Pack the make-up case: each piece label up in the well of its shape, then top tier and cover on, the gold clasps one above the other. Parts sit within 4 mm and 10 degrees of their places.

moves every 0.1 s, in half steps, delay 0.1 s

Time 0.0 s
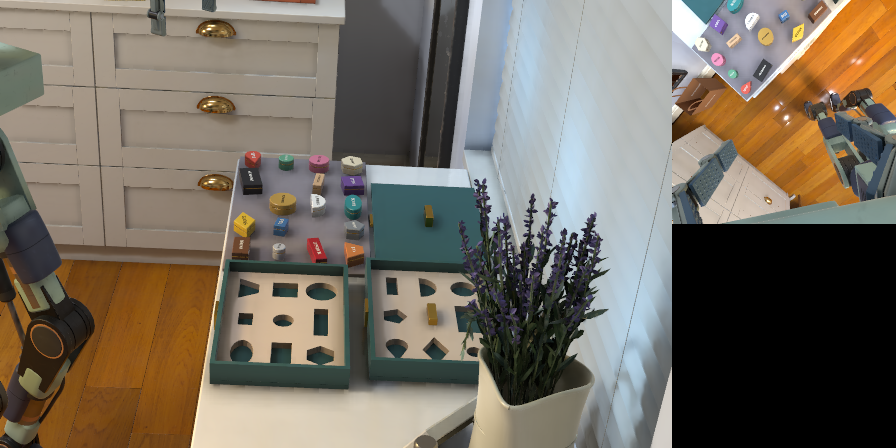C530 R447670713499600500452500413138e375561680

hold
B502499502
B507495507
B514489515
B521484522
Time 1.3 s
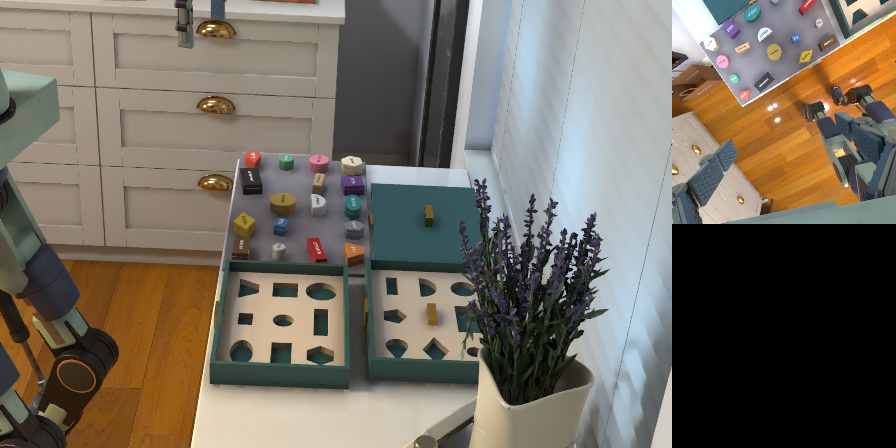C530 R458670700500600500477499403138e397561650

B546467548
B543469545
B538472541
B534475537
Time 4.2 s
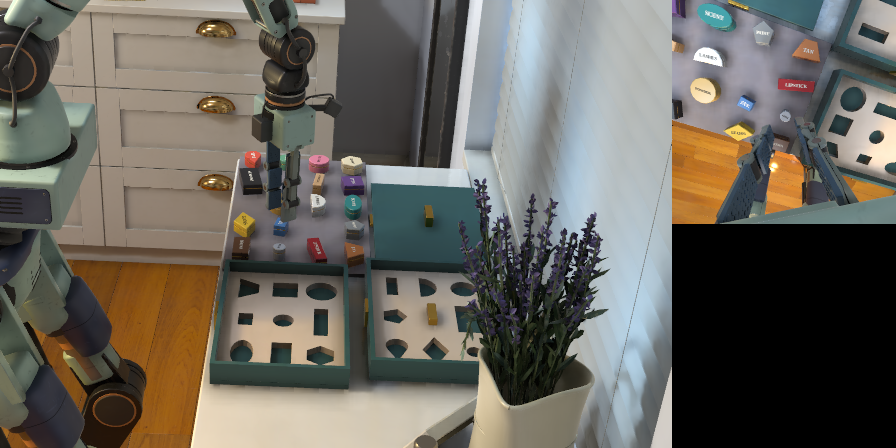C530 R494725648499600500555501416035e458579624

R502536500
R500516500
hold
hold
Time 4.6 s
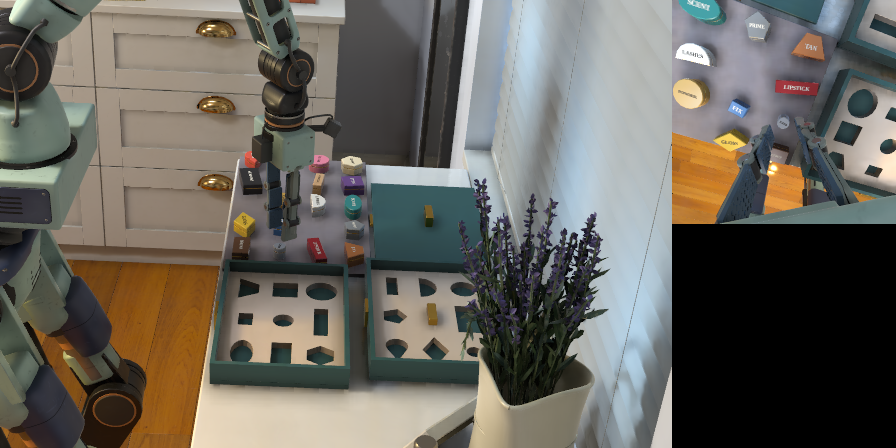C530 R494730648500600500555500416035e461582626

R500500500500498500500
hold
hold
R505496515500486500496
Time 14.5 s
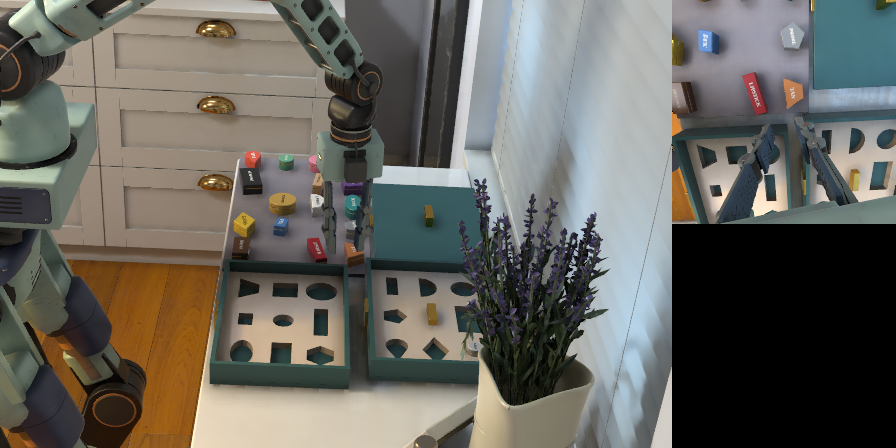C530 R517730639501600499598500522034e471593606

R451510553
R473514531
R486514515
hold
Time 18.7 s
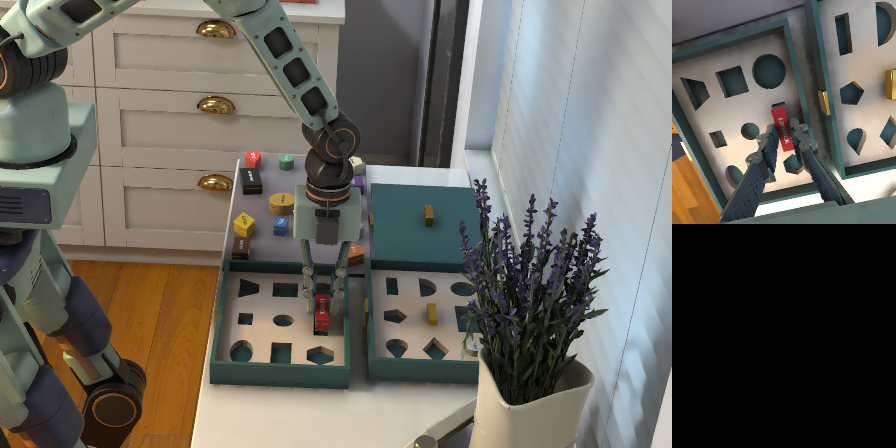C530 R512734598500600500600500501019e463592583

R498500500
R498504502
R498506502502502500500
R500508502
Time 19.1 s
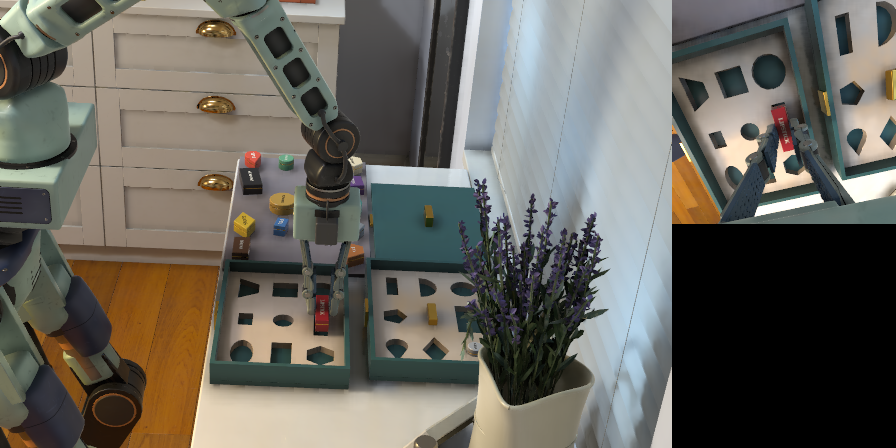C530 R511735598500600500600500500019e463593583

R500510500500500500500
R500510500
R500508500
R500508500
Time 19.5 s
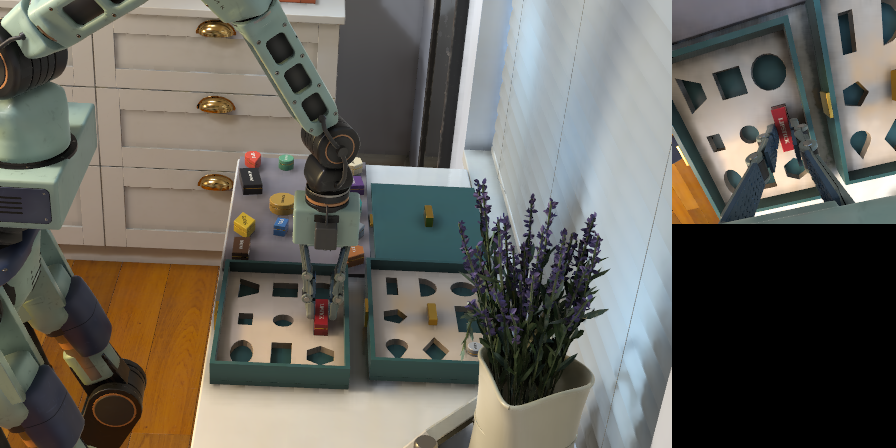C530 R511737598500600500600500500019e465594583

R500508500
R500508500
R500508500
hold
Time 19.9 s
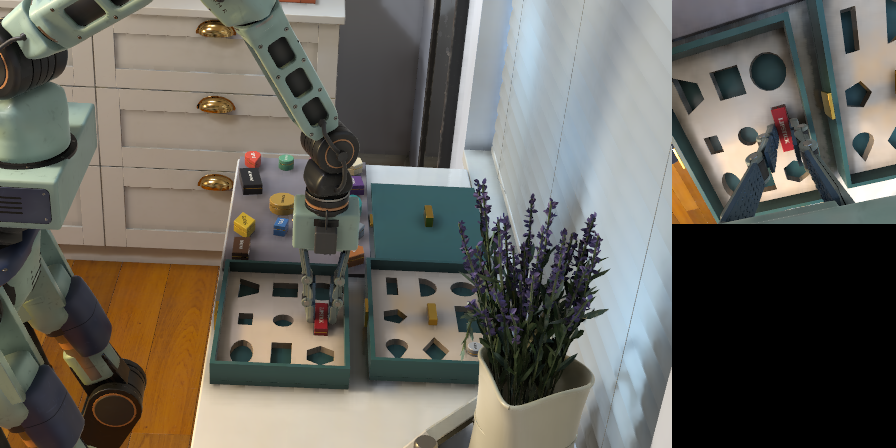C530 R511739598500600500600500500019e466595583

R500502502
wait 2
R500502500500500500510
R500502500500500500507
hold
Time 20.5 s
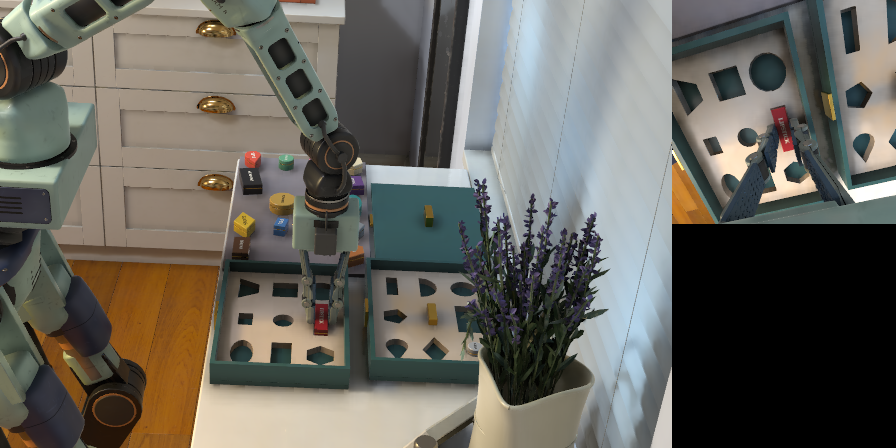C530 R511739598500600500600500500024e466595583

hold
R500498500
R500484500
R500466502500500500514
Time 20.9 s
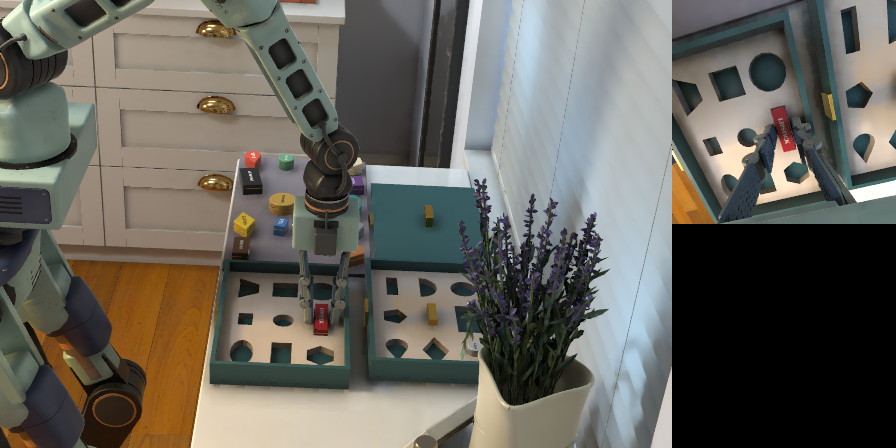C530 R511738598500600500600500500026e465594583

R499458512
R500462529
R497476559500498502500
R497488585
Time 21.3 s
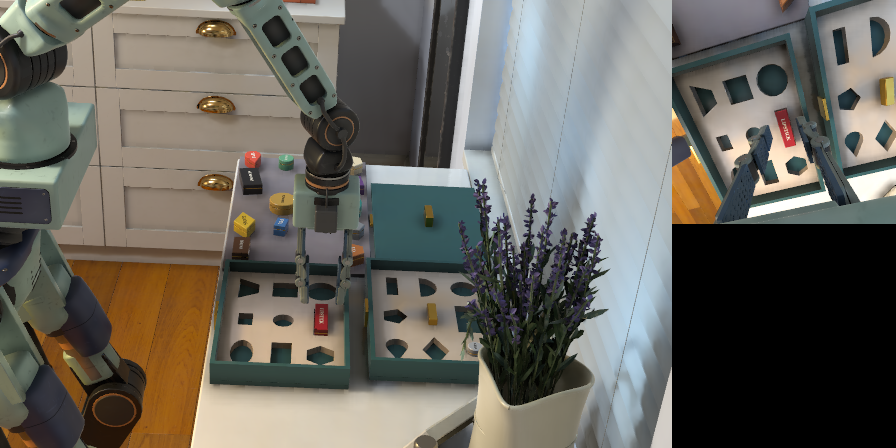C530 R511730602500600500600500500040e462590585

R498496600500496500500
R498500602
R497500606502496500500
R496500608502496500500e519508553
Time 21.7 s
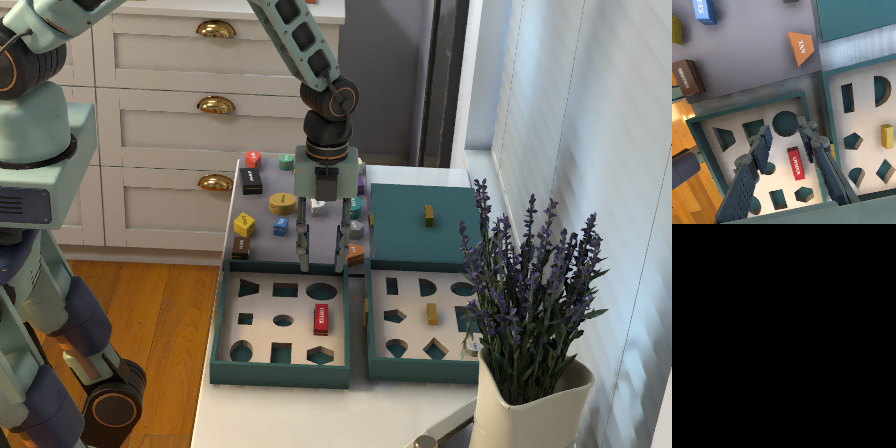C530 R511730627500600500600500503041e466588600

R495500603500496500500e517508553
R497500604500496500500
R498500602500496500500
R496500602502496500500
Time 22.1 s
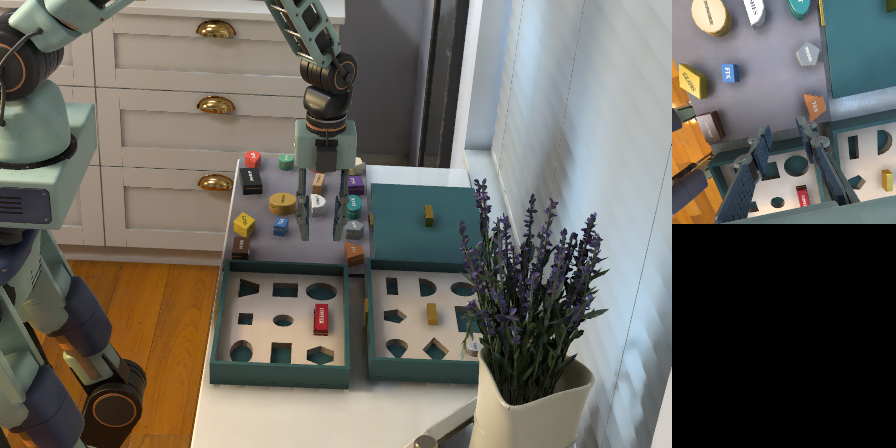C530 R510730647500600500600500506041e469590610

R495500605502496500500
R497500606
R497500604500496500500
R498500602
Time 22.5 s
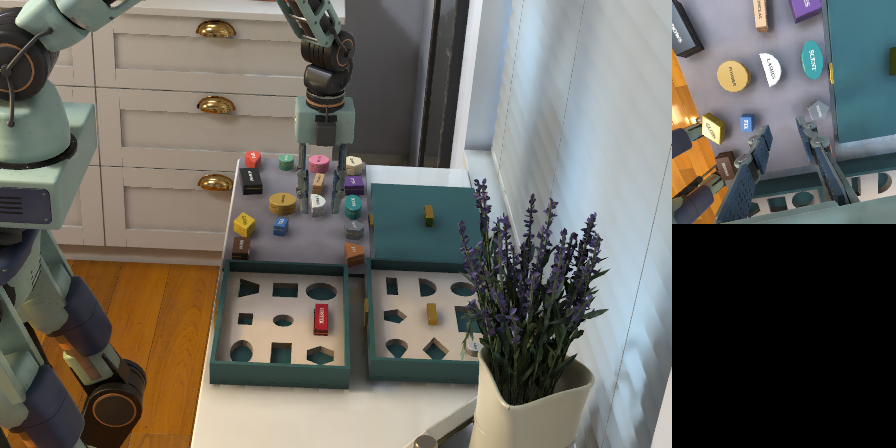C530 R510730672499600500600501509041e473595626

R496502589
R496506573502498498500
R500512547
R501516525
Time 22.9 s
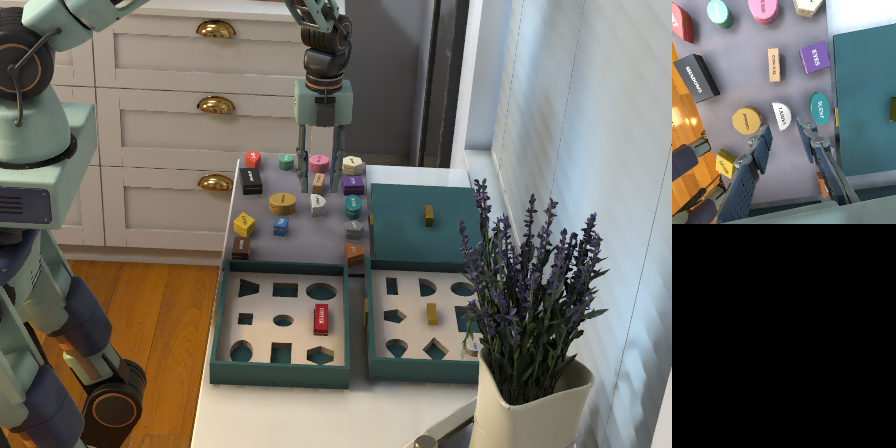C530 R509731688500600500599500510041e474599636

R502510511
R499504504
hold
hold
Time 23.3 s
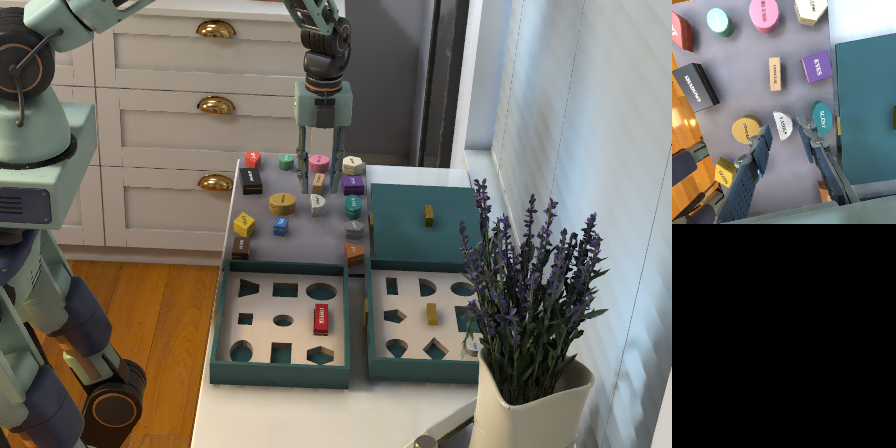C530 R509732689500600500599500510041e474600637

R501510496500502500500
R501520494500504500500
R500528498
R500528500
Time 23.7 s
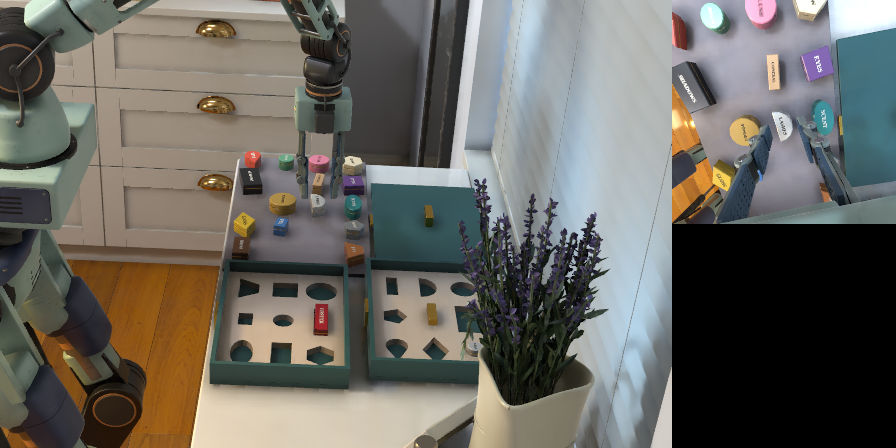C530 R509736688500600500600500509041e475602638

R500522500
R502510500
hold
hold
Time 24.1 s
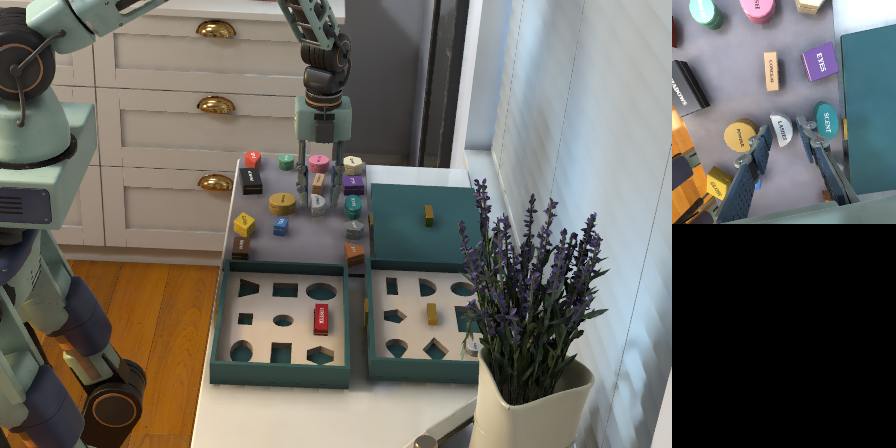C530 R510739688500600500600500509041e476604639

R500500500500500500480
hold
hold
hold
R500496500
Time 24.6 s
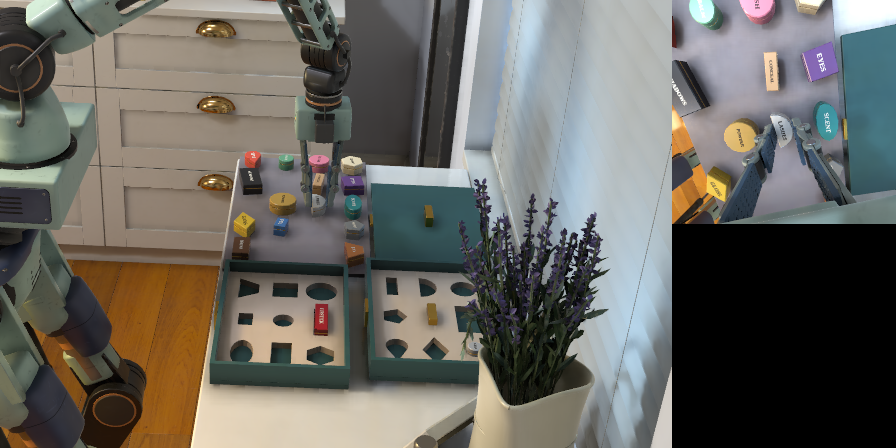C530 R510739688500600500600500509025e476604639

R500480500
R500462498
R507448489
R516448475
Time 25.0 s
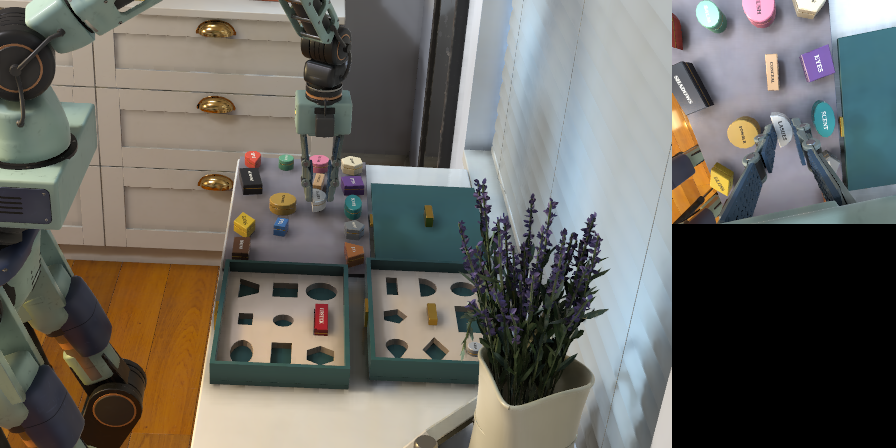C530 R510733688500600501600500509025e474600637

R535462453500502502500
R551478429
R560492415500504500500
R561498411
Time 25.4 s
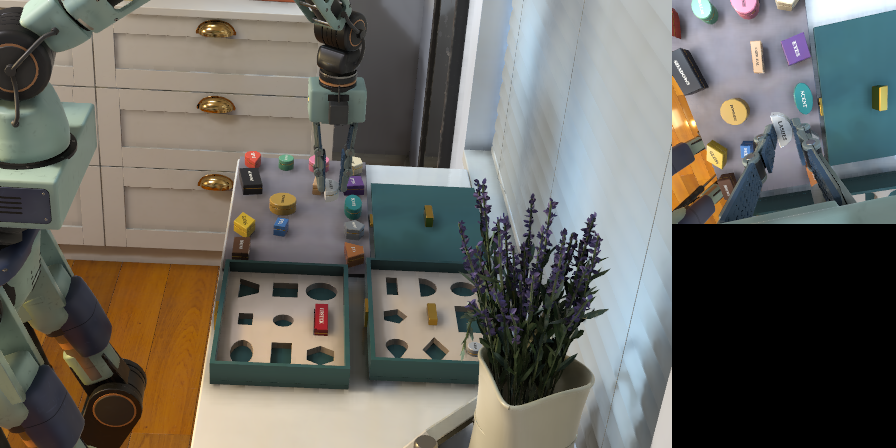C530 R516726679500600500600500508025e474597629

R562500414498502500500
R562502414498504500500
R563500410e515522444
R563500410500504500500e513524443
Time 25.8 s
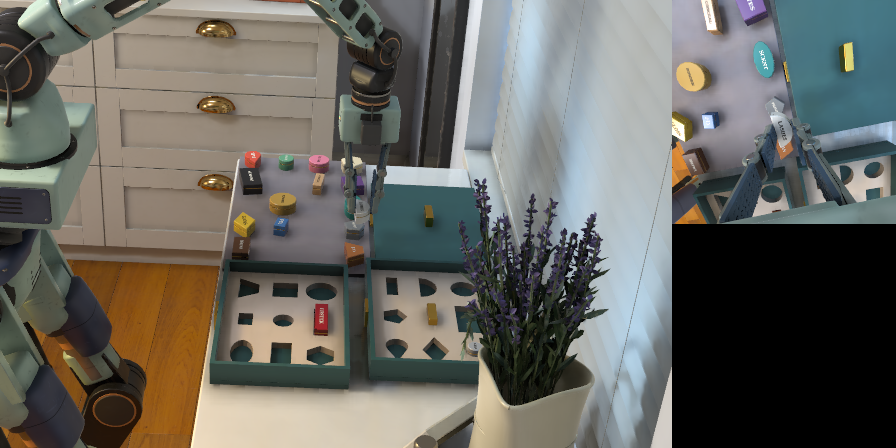C530 R531726657500600500600500505025e478601615

R563500412500504498500
R560502413500504498500
R560500413
R560504417498502500500
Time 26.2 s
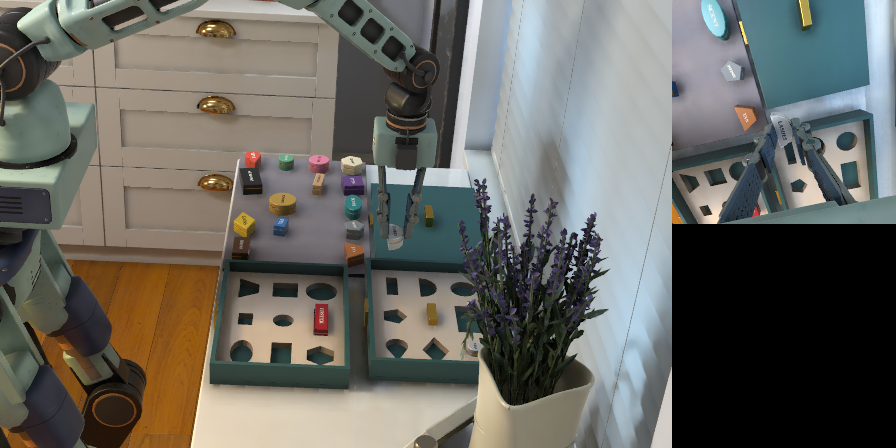C530 R545726638500600501600500502025e480608604

R550516431498502500500
R538528447
R521532470500502498500
R507528489
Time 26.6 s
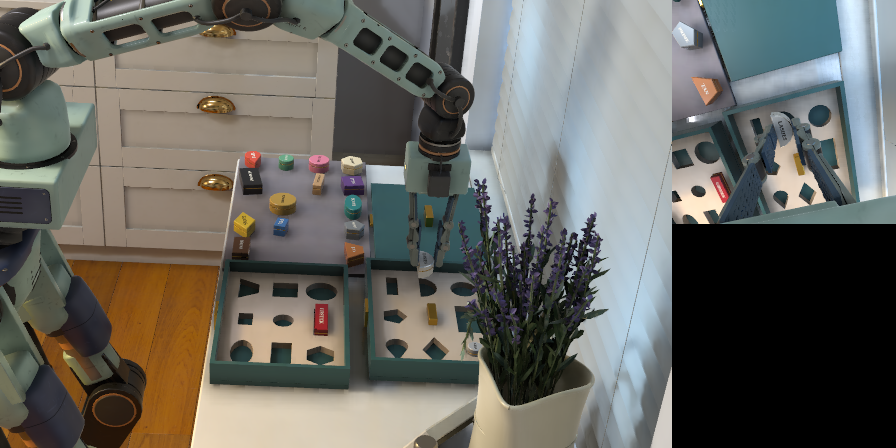C530 R554730624499600500600501501025e483616600

R500514498
R500504500
hold
hold
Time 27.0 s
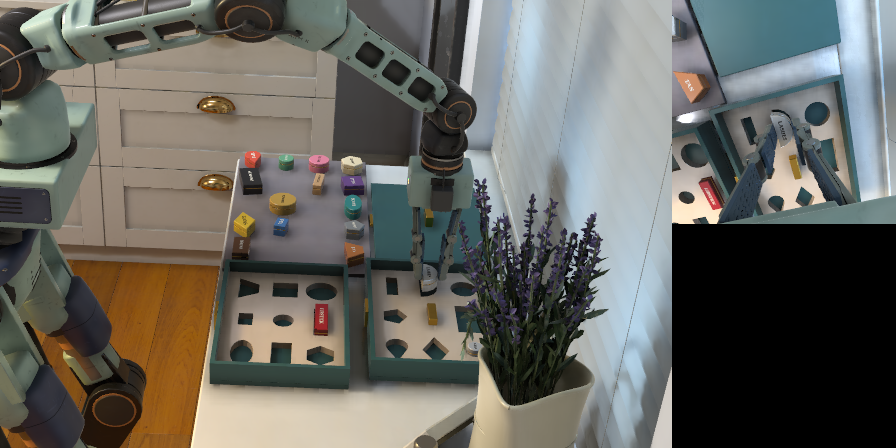C530 R555733624500600500600500501025e484617600

R500502502
R500506502
R500508500
R500510500
R500510500
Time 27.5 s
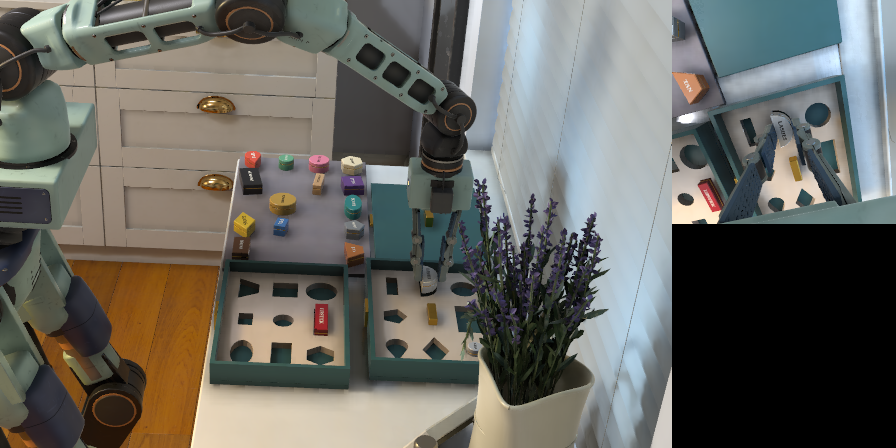C530 R555734624500600500600500501025e484618601

R500508500
R500508500
R500510500
R500510500
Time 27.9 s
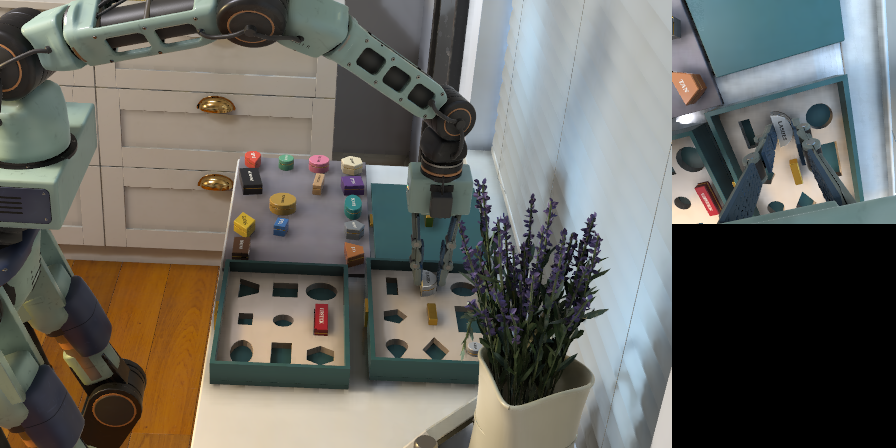C530 R555737624500600500600500501025e484619601

R500508500
R500506500
hold
hold
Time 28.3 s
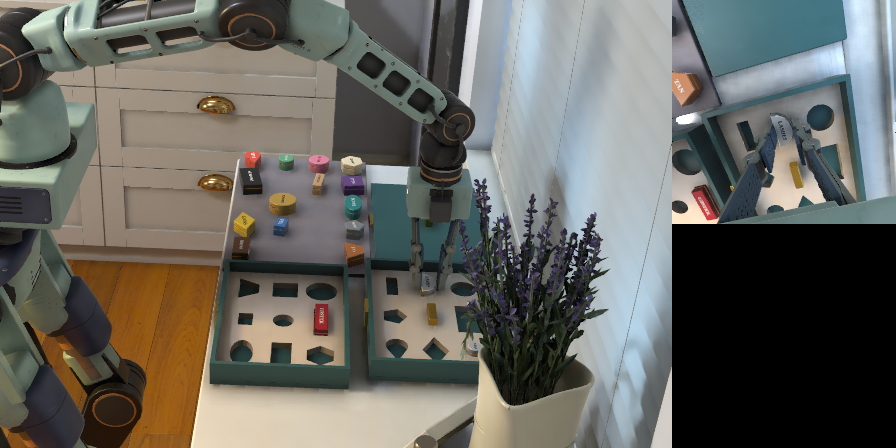C530 R555738624500600500600500501025e485620601

R500504500500500500510
R500504500500500500507
hold
hold
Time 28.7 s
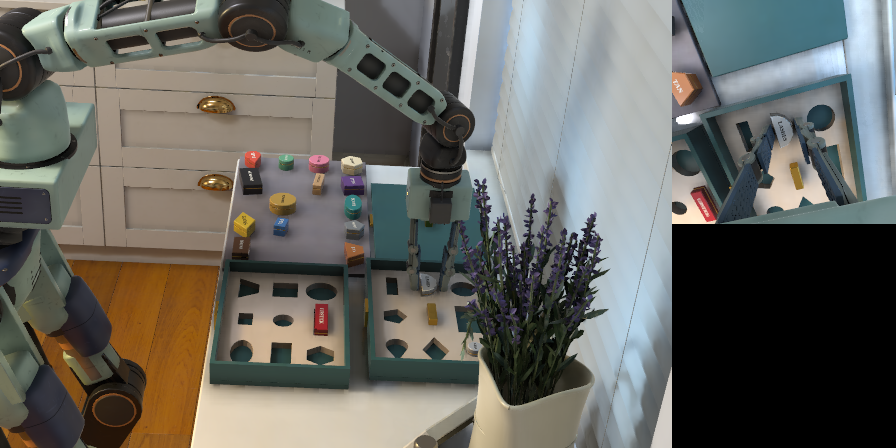C530 R555739624500600500600500501032e485620601

R500490502
R500472502
R496462509500500500520
R491464523
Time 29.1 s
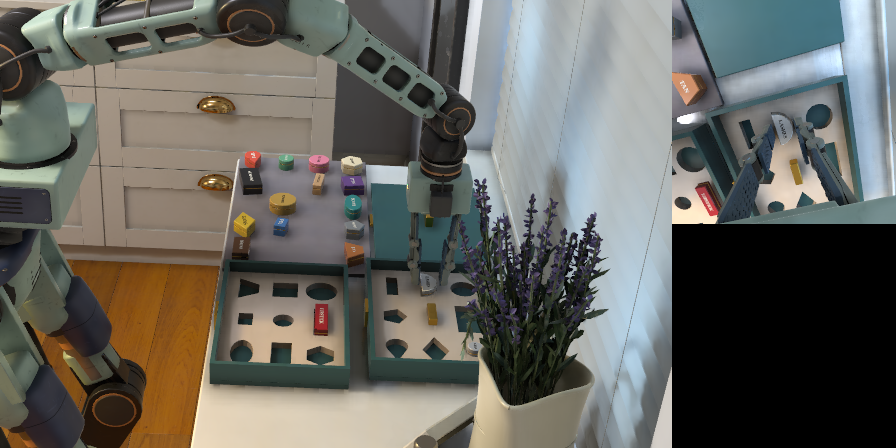C530 R554734624500600500600500501033e484617601

R485472548
R475484574500498502500
R469494592500496502500
R466498597500496500500
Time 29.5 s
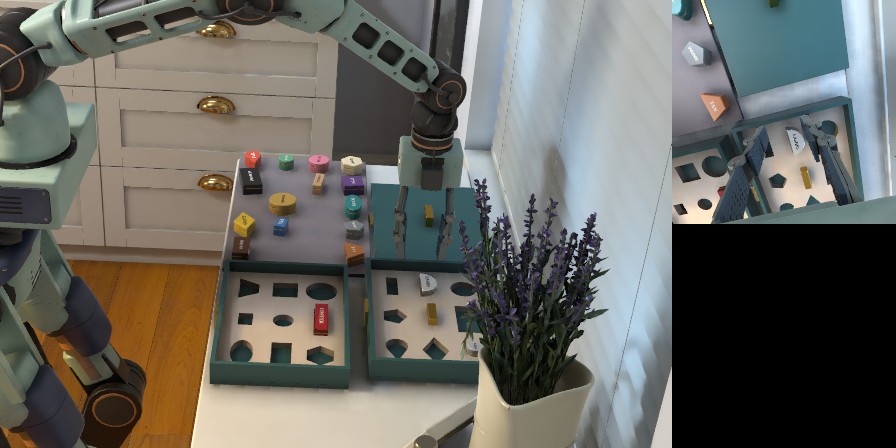C530 R550730639500600500600500502052e483612608

R466500595e498490545
R466500597500496500500e500496547
R468500597
R466500599500496500500
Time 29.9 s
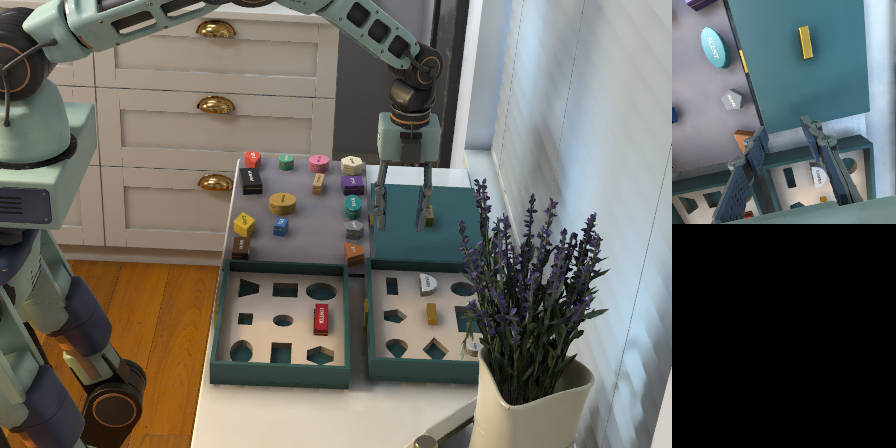C530 R542730660500600500600500504052e482610619

R466500599500496500500
R466500595502496500500
R466500597502496500500
R466500597
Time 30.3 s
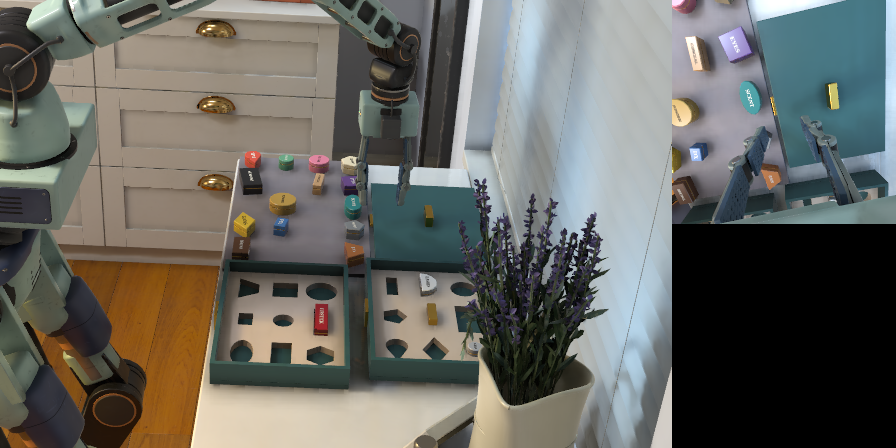C530 R535730681500600500600500507052e481611632

R466500597500498500500
R466500597500496500500
R470504590
R473506576502498500500
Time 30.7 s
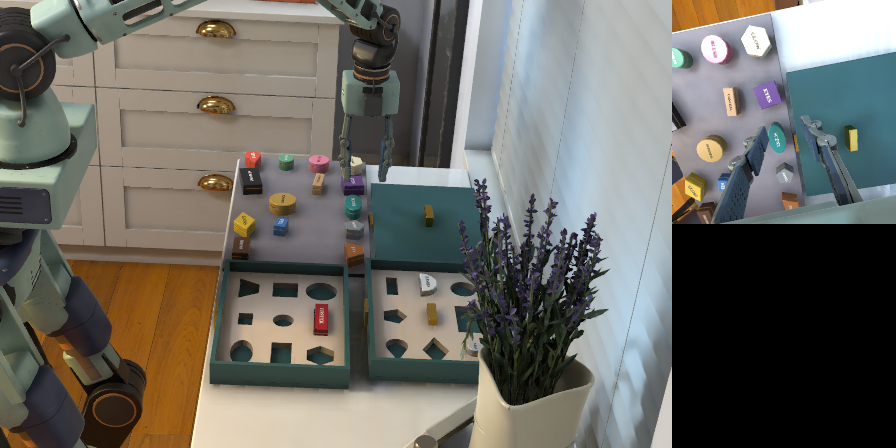C530 R528730702500600499600500509052e479614645

R482510553
R489514530
R495514513
hold
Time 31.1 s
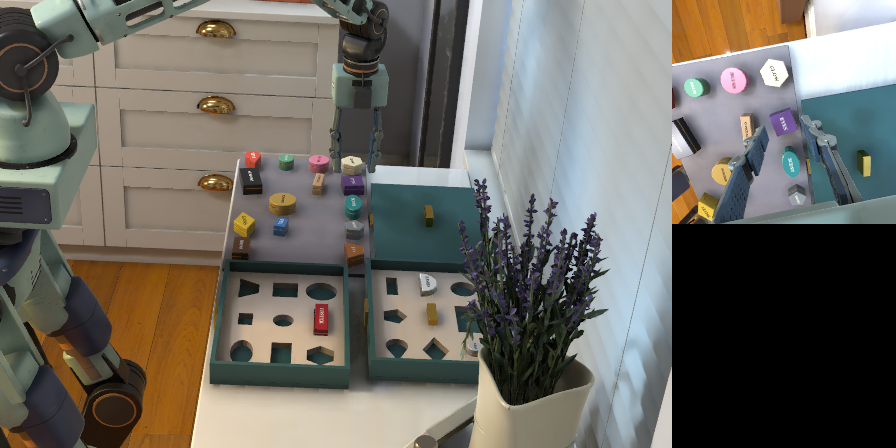C530 R525732710500600500600500510052e478618651

hold
hold
R500510498500492500500
R501520496500484500500
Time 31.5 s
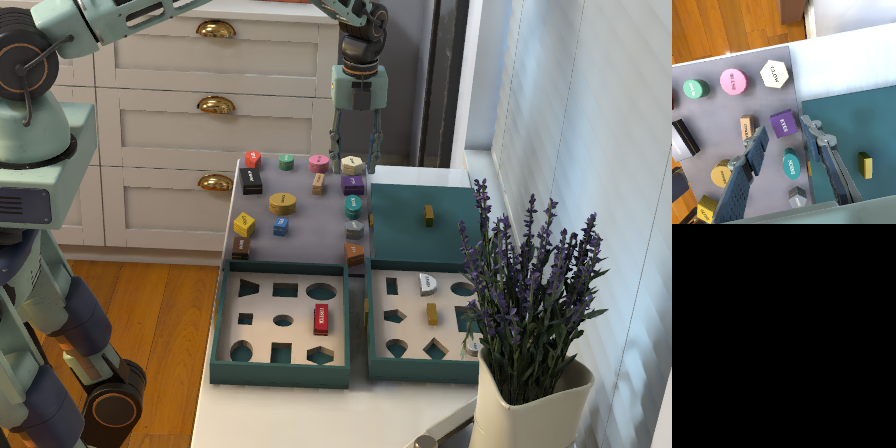C530 R525733710500600500599500512052e479618651

R501528496
R500528498500496500500
R498520500
R500510500
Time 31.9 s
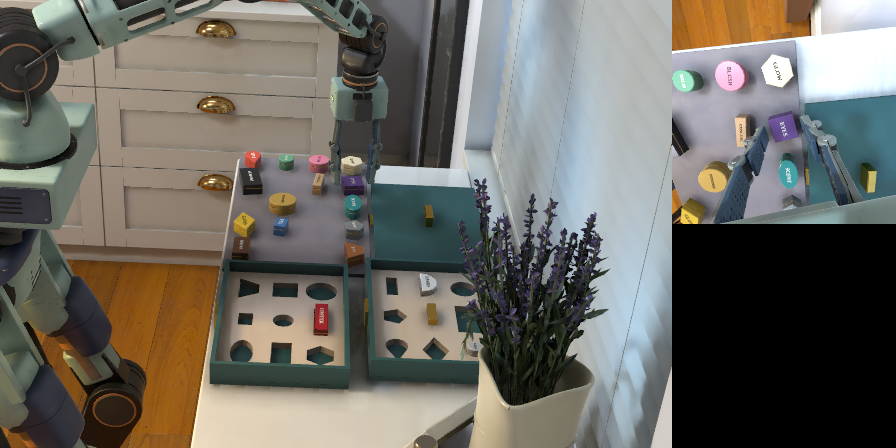C530 R525739709500600500599500517052e480622651

hold
hold
R500500500500500500480
hold
hold
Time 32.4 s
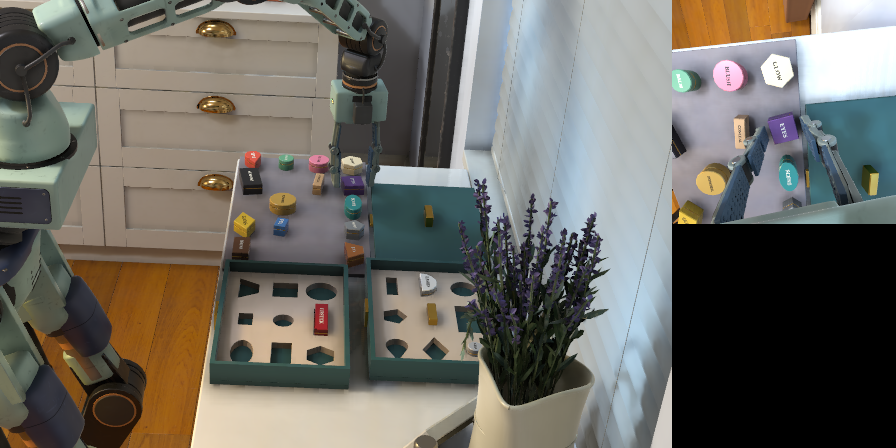C530 R525739709500600500599500517050e480622651

hold
hold
hold
R500496500
R500480500
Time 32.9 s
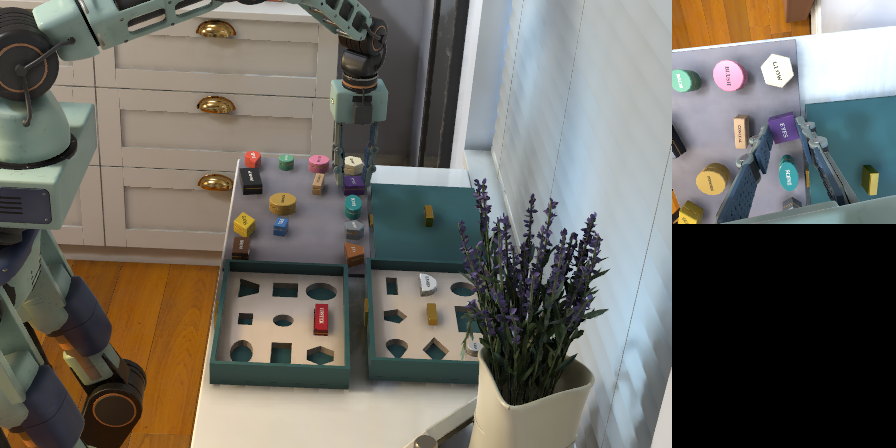C530 R525739709500600500599500517037e480622651

R498460498e497476487
R495446487e495460476
R489444467500502500500e493448468
R481460438500504500500
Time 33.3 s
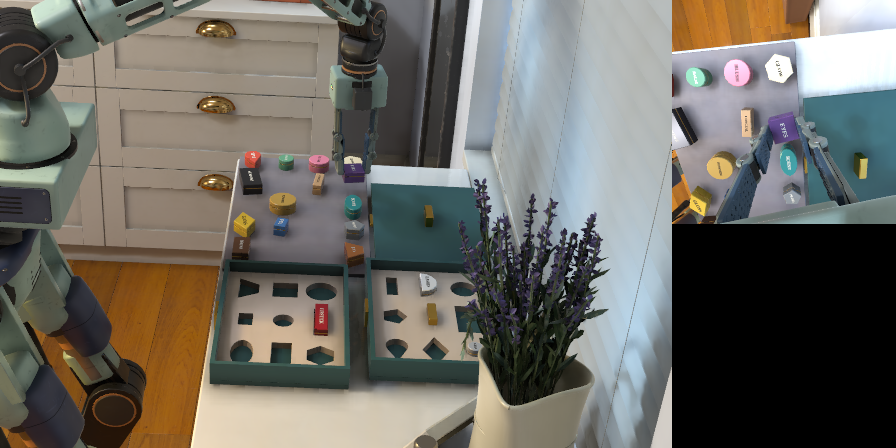C530 R525730707500600500599500517037e479616648

R473480412500504502500
R470492397500504502500
R469498393500506502500
R468500395498506502500
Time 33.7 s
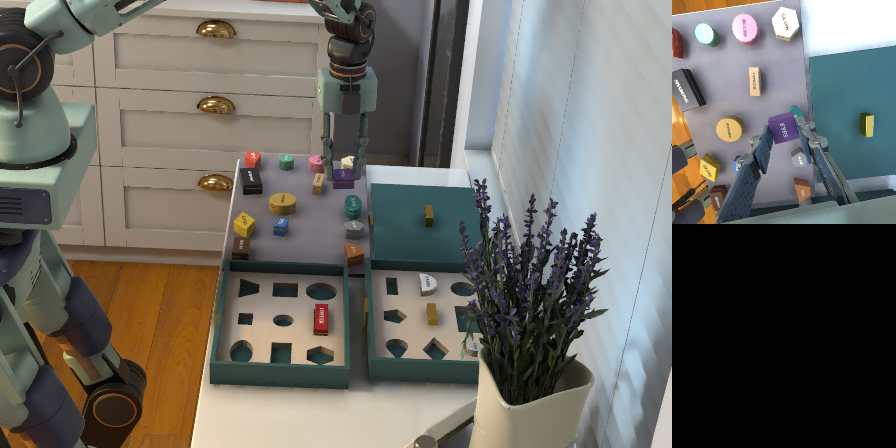C530 R518726685501600501599499513037e475599632

R468500395498506502500
R468500395500506502500
R467500392500506502500
R467500392498506502500
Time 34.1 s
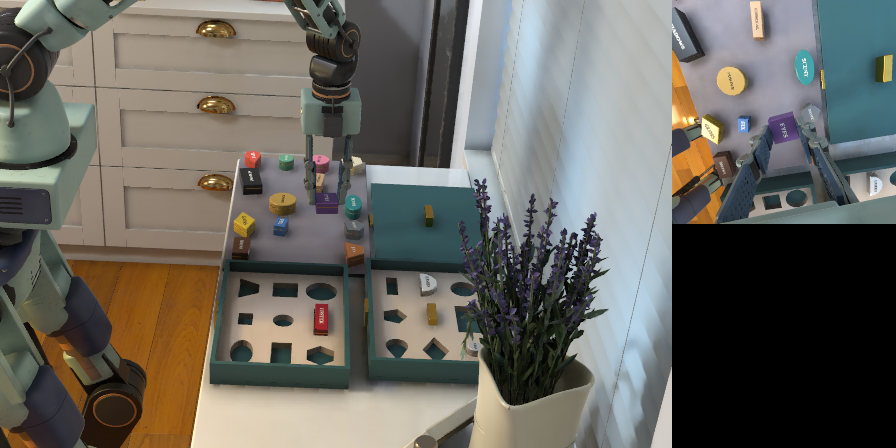C530 R510726662500600501600499508037e470590619

R468500395498506502500
R468502395500506502500
R469502393500506502500
R468502395498506500500
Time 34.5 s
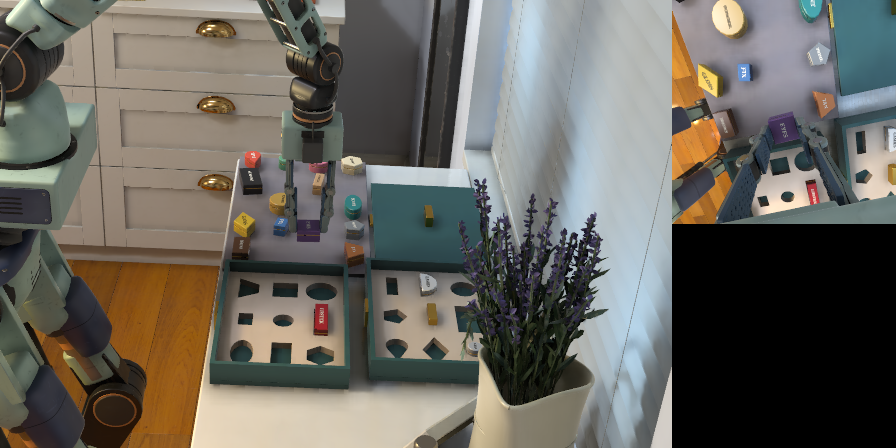C530 R503726639500600501600500504037e463584608

R468506396498504500500
R474518416500504502500
R481530436e504512464
R492534463e516518485
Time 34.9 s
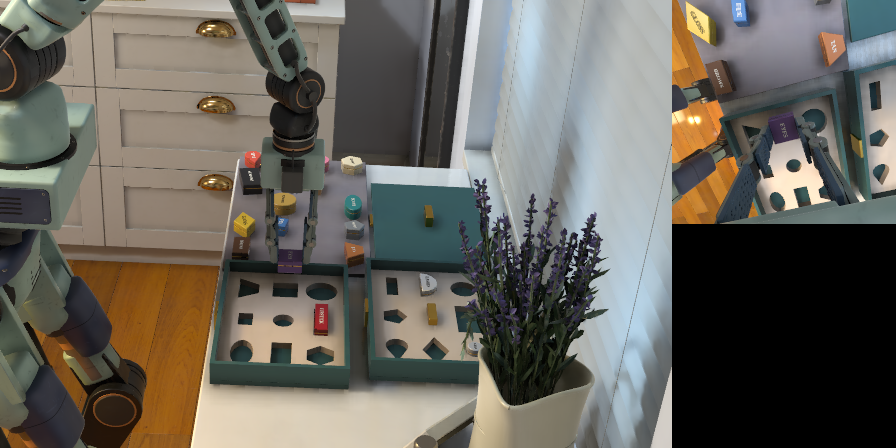C530 R497730620500600501600500501037e460583598

R497530485e516516500
R500516500e511508507
Re503502505
hold
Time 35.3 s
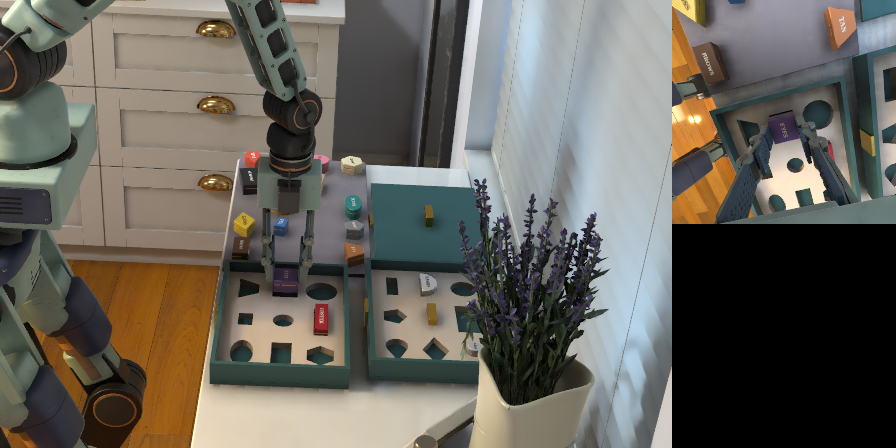C530 R497734619499600500600501501037e463586598

hold
R500500500
R500504498
R498508498
R500510500
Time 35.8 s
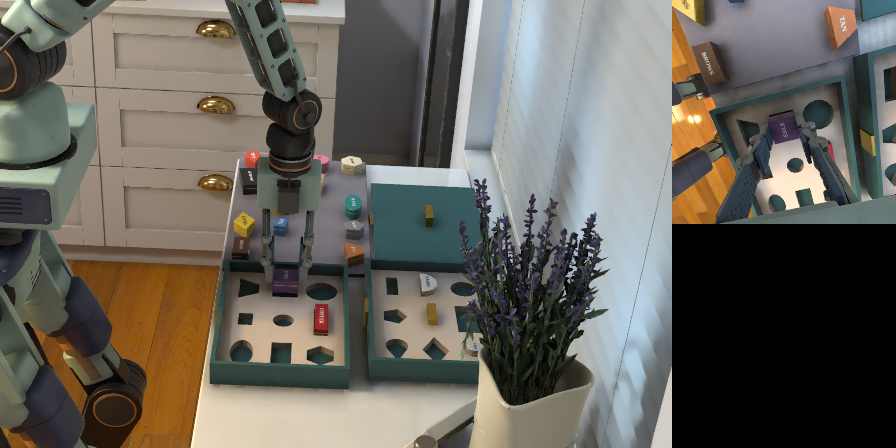C530 R497735618499600500600501501037e463586598

R500508500
R500508500
R500508500500502498500
R500510502
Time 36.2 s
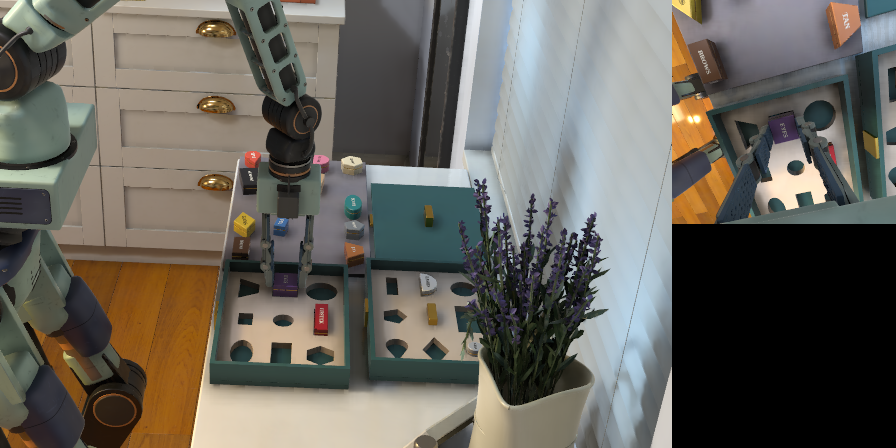C530 R497736618500600500600500500037e465587599

R500510502
R500508500
R500506498
R500504500
